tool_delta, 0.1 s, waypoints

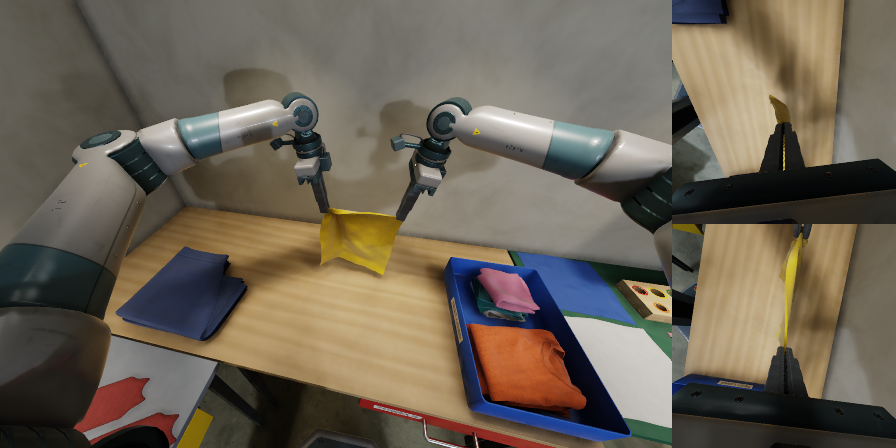R 182 387 488, -17 98 6, 16 -4 99, 3. L -34 388 523, 18 98 1, 17 -4 99, 4. Base. Camera 675, 0 65 76, 100 0 0

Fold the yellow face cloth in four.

R500499501500500500498 L501499501500500500496 B500500500
